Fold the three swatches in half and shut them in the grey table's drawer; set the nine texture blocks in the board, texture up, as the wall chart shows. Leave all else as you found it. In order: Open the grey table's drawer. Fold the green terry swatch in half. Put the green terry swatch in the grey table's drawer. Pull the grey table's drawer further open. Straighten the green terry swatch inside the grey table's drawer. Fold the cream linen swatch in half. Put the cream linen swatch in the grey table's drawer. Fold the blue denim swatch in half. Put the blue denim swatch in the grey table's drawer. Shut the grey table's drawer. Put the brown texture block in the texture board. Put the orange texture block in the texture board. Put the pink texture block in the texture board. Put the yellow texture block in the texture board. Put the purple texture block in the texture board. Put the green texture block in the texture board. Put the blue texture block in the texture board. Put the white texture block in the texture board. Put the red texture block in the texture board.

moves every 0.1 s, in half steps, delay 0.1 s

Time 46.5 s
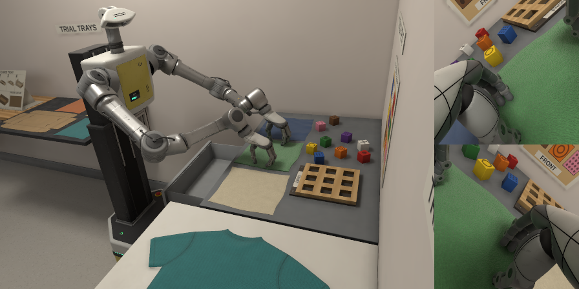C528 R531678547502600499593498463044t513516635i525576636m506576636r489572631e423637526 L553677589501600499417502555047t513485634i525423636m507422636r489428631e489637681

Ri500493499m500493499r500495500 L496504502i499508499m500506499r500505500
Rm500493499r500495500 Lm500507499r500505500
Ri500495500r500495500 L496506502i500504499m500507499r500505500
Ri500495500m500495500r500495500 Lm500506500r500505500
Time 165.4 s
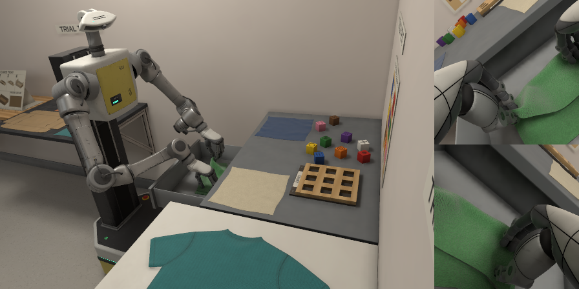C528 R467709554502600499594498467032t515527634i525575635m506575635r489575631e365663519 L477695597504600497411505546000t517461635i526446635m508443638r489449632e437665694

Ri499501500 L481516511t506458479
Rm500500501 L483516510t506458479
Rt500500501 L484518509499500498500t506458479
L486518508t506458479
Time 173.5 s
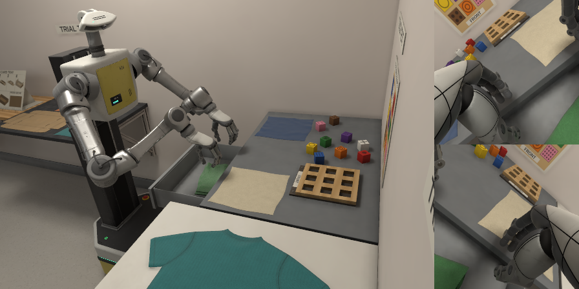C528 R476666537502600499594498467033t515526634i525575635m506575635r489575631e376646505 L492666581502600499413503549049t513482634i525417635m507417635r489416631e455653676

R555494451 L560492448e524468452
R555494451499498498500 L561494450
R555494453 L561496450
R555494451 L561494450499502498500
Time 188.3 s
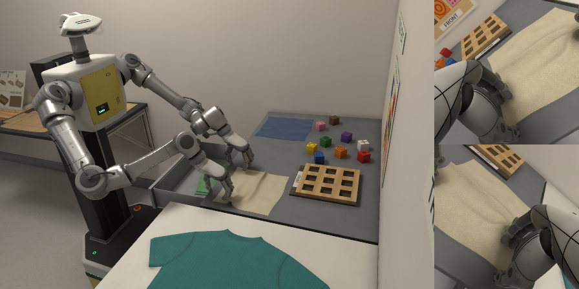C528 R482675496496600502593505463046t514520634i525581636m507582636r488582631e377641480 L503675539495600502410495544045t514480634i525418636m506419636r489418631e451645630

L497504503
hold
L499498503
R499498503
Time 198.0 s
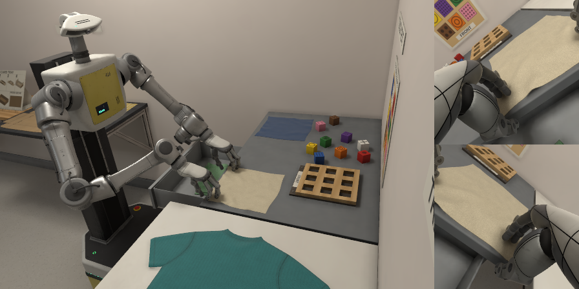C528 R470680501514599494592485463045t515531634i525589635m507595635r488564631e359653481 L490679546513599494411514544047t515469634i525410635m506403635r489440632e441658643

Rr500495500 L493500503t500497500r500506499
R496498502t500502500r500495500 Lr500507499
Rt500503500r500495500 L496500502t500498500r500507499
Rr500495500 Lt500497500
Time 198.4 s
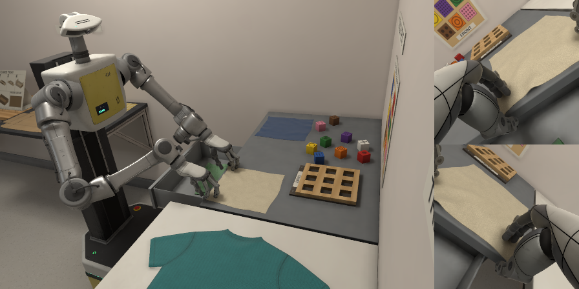C528 R469679501514599494592485463042t516534634i525589635m507595635r488558632e359653481 L489679546513599494411514544044t516466634i524410635m506403635r488444632e441658643

Rt500503500r500494500
Rt500503500r500494499 Lt500497500
Rt500503500r500498499 Lt500497500
Rt500503500 Lt500497500
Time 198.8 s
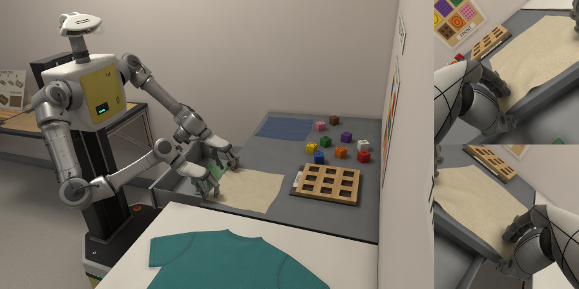C528 R469679501514599494592485463039t516537634i525589635m507595635r488554632e359653481 L489679546513599494411514544041t516463634i524410635m506403635r488446632e441658643

Rt500503500 Lt500497500
Rt500503500 Lt500497500
Rt500503500 Lt500497500
Rt501503500 Lt500497500
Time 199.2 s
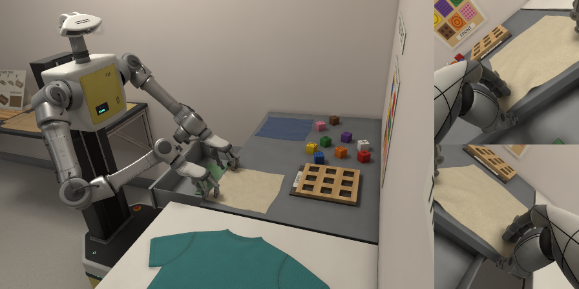C528 R469679501514599494592485463035t517541634i525589635m507595635r488555631e359653481 L489679546513599494411514544037t517460634i524410635m506403635r488446632e441658643

Rt500503500 Lt500497500
Rt500503500 Lt500497500
Rt500503500 Lt500497500
Rt501503500 Lt500497500
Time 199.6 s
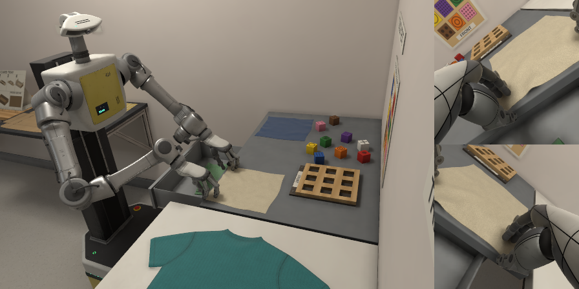C528 R469679501514599494592485463032t518545634i525589635m507595635r488555631e359653481 L489679546513599494411514544034t517456634i524410635m506403635r488446632e441658643

Rt501504500 Lt501497500
Rt501506498i500496500m500498500r500517501 Lt501497500
Rt501507497i499495500m500497500r500531500 Lt500496499i500502500m500501500r500491501
R501496502501500502500t500504498i500495500m500496500r500524500 L498498501t500499499i500503500m500503500
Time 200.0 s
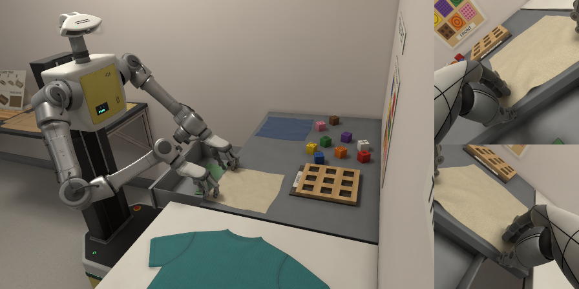C528 R469679502514599494592485463027t518547634i525587635m507594635r488564632e359653481 L489679546513599494411514544030t518453635i524410635m506403635r488446632e441658643

R503486501502500504500t499494500i500495500m500492500r500510499 L500490500499500503500t498508500i500507500m500509501r500486502
R504480498502500504500t497481501i500493500m500487500r500498499 L504482498502500505500t497519500i500510500m500516500r500486501
R507478497502502505500t496477501i500493500m500487500r500495500 L511476495502500505500t497521500i500510500m500517500r500485499
R516478493503502507500m500491500 L519478489502500505500r500492498
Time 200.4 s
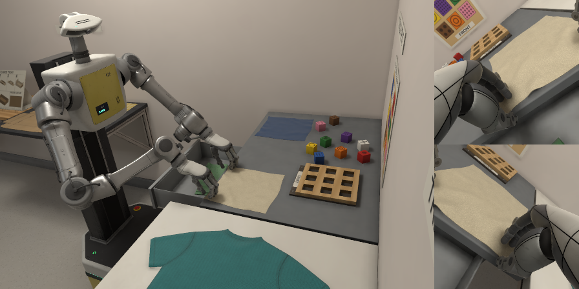C528 R470677501511599495592488463028t516537634i525579635m507583635r488580631e360652480 L489677546510599495411511544031t516465634i524419636m506416636r488429633e441657642

R528482485503500507500 L530484484502500505500t499507500r500496498
R537488479501500506500 L539488480502500505500
R540490477500500504500 L541490479502500505500e527468472
R541490479502500504500 L540492477502500504500
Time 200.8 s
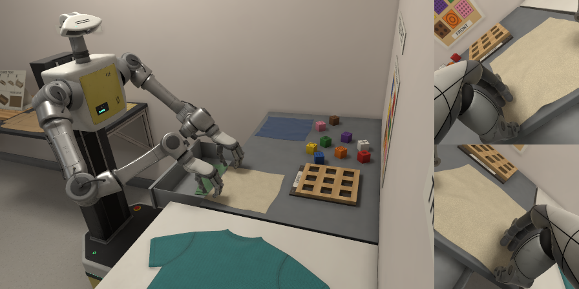C528 R476674498506600497592493462035t514525634i525576635m507576635r488577632e367648480 L496674542506600497410507544035t514475634i524424635m506424636r488423631e445652637

R540492477502500504500 L541492479502500504500
R538494478502500504500 L541494479502500504500
R538496478502500504500e538472502 L542496477502500504500
R538498478502500504500 L543500478
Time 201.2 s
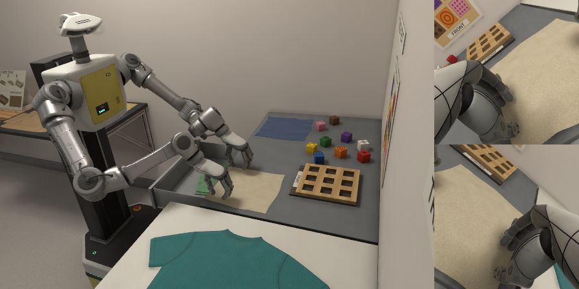C528 R485673493503600499593497462035t514525634i525576635m507576635r488577632e375643480 L505674537502600499410503544035t514475634i524424635m506424636r488423631e450646631

R540500477502500504500 L543500478501500502500
R539502480 L539502480501500502500
R534504483501500502500 L536504482501500502500
R527506486 L529506487499500503500
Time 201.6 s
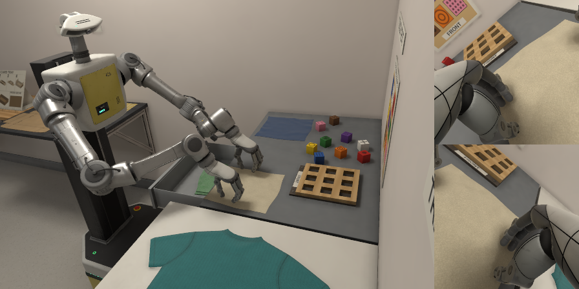C528 R493674488500600500593500462035t514525634i525576635m507576635r488577632e382638481 L514674532500600500410500544035t514475634i524424635m506424636r488423631e453640623

R517508490 L519508489
R510510493 L511512495500500500500
R504510498 L504510498
R501506502500500500500 L501506502
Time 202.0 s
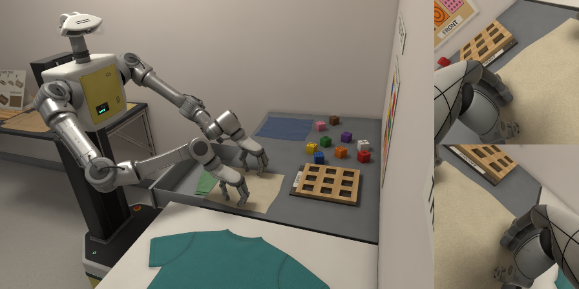C528 R497677486499600501593501462035t514525634i525576635m507576635r488577632e386636483 L518677530498600500410498544035t514475634i524424635m506424636r488423631e453637619

R499504503 L499504503
hold
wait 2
L499500503
R499504503 L499504503
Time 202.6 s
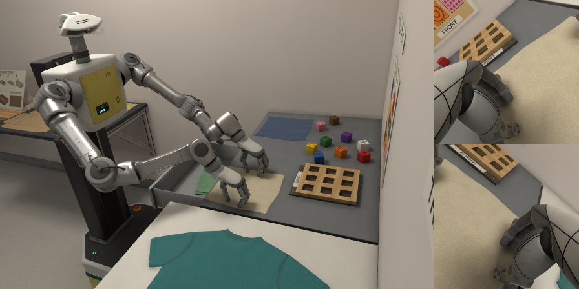C528 R497678486499600501593501462035t514525634i525576635m507576635r488577632e386637484 L518678530499600500410499544035t514475634i524424635m506424635r488423631e453637619

R499508503 L499508503m500499500
R498510501
R498512501 L499508503i501499500
hold
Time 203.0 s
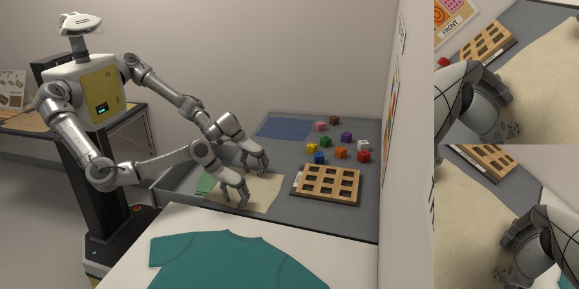C528 R497678486499600500593501462035t514525634i525576635m507576635r488577632e386637484 L518678530499600500410500544035t514475634i524424635m506424635r488423631e453637619

R498510501i500501500 L498510501
Rm500501500
Lm500498501
R498508501 L499508503
Li501499501
Rm500501501
Li501498501
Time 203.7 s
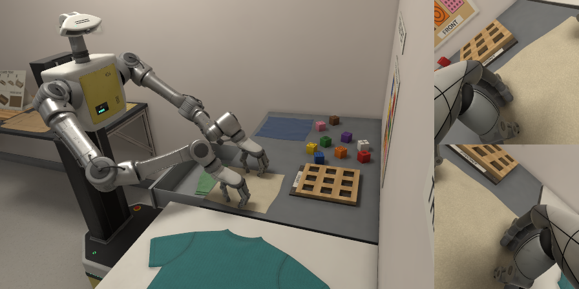C528 R497678486499600501593501462035t514525634i525576635m507576635r488577632e386637484 L519678530500600500410500544035t514475634i525424635m507424635r488423631e453637618

Lm500497501
hold
Rt501504500i500498501m500498501r500496500 Lt500497500i500503500m500502501r500503500
Rt501505500i500496500m500496500r500494500 Lt501495500i500505500m500504500r500505500
Rt501506500i500495500m500495500 Li500506500m500505500
Rt501505500i500494500m500495500r500494500 L496508502t501495500i500506500m500505500r500504500
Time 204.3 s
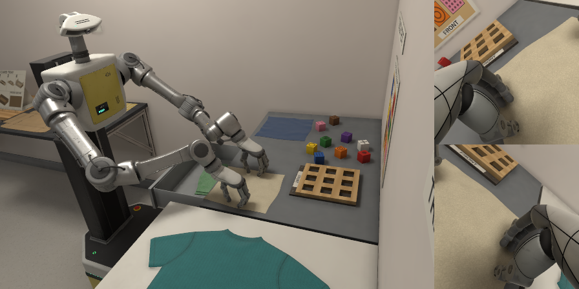C528 R497678486500600500593501462031t515527635i525574636m507575635r488572632e386637484 L519678530500600499410500544030t515472634i525426636m507426635r488427631e453637619

Rt501506500m500495500r500494500 Lt501496500i500501500m500505500r500504500
Rt501507499i500498499m500495500r500494500 Lt501496500i500501499m500505500r500504500
Rt501506500i500499499m500495500r500494500 Lt501496500m500505500r500505500
R496508502t501506500m500495500r500494500 Lt501496500m500506500r500505500
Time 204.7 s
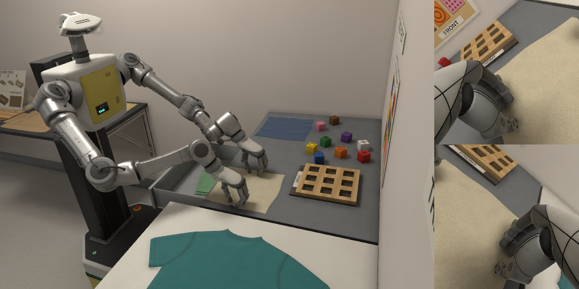C528 R497678486500600500593500462024t515531635i525574636m507569635r488565632e386637484 L519678530500600499410500544022t516467634i525426636m507431636r488432631e453637619

Rm500494500r500494500 Lt501496500m500501500r500505500
Rt501507498i500497499m500498499r500502500 L495510502t501496500r500505500
Rt503523492i499488497m500495497r500503500 Lt501496500r500505500
Rt504535485i498482494m499491495 Lt501496500m500501500r500505500
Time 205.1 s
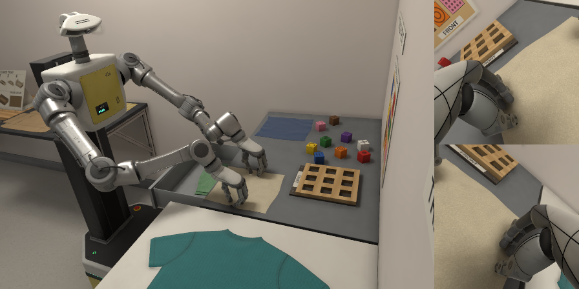C528 R497678486499600501593501462018t516534635i525571635m507565635r488562632e386637484 L519678530500600500410500544018t516462634i525427635m507430636r488438631e453637618

Rt504536483i498482494m499490496 Lt501496500m500501500r500505500
Rt502524487 Lt501495500r500505500
R496506502t502524487 L496508502t501494499r500505500
Rt502525487m500490497r500499500 Lt500497499r500500501
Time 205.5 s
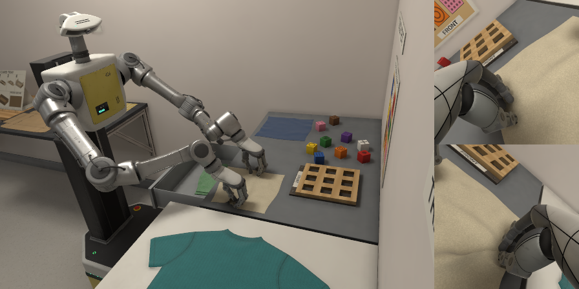C528 R497679486499600501593501462000t519549631i524563633m506563634r488563632e386637484 L518678530499600500410499544016t517461635i525427635m507429636r488445631e453637618

R498508501t502525487i498486495 Lt502485494i499507498m500506498r500489500
R498510501t502525487r500498500 Lt503472488i498515496m499510497
Rt503526486i498486494m500489496 Lt504466482i498519494m499513496
Rt502521488i498486494r500498500 Lt502477487m500510496
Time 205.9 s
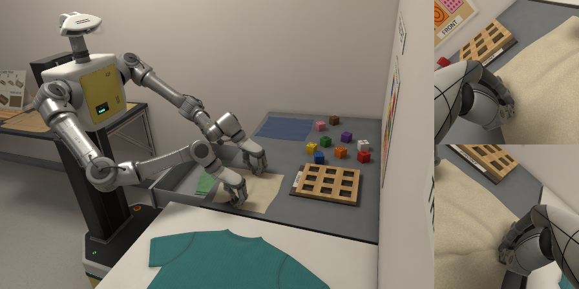C528 R498679486500600500593501462000t519554629i524562633m506561634r488561632e386637484 L519678530499600500410499544000t520444629i524434634m506434634r488436631e453637618

Rt502521488m499491497 Lt497516506i501496502m501496502r500501500
R500498500500500500500t502521488 L500500500500500500500t497514506i500500501m500496503r500505500
Rt502521488i499485494 L500500500t498510505i500501501m500499503
Rt502521488m500493497r500499500 Lt500501502i500502501m500503501r500505500
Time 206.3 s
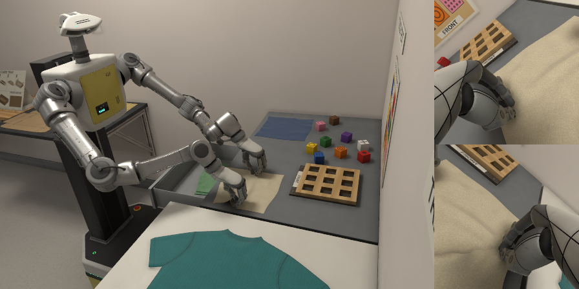C528 R498678486500600500593500463000t520554629i523563634m506557633r488560632e386637484 L519678530500600500410500544002t518454633i524435634m506437634r488438632e453637618

Rt502521488i498484493 Lt500498501i501502501m500503501r500505500
Rt502521488m500494497 Lt501497500i501503500m500504500r500505500
Rt502520488i497483493r500499500 Lt501497500i500505500m500505500r500506500
Rt502520489 Li500505500m500505500r500505500
